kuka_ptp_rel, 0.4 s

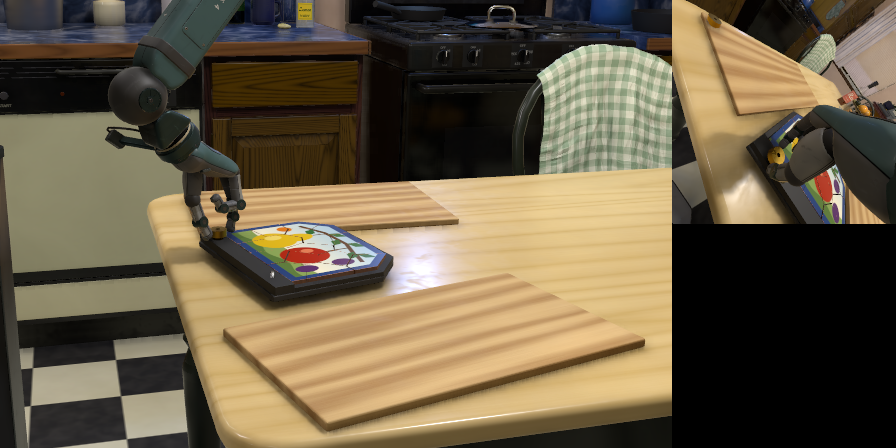R joints -37 96 126 -82 -10, 251 156 793, 11 -5 -99, 71 70 4, 16, tips 14 26 124, 16 69 125, 6 44 75. Torso joints 877. Base. Camera 409 -1138 1198, 1 96 -29, 100 0 2

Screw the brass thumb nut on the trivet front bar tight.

PTP_REL {A1 1.62, A2 0.39, A3 -0.07, A4 -0.06, A5 10.49}
GRIP(15.2)
